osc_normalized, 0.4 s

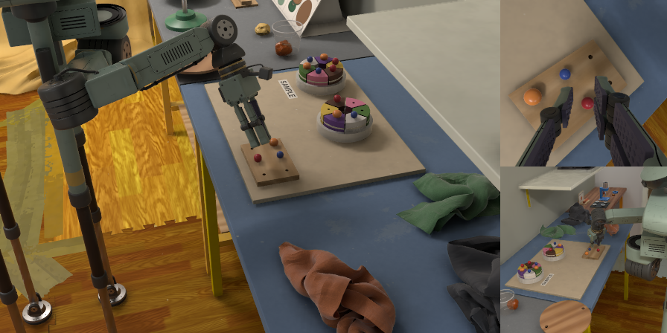R 536 -320 84, 26 -48 -84, -61 -76 25, 24. Base. Camera 229 -1541 911, 18 79 -59, 97 -24 -3

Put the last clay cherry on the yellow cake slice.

[-0.031, -0.015, -0.024, 0.000, 0.000, 0.000, 0.60, 0.000, 0.000, 0.000]
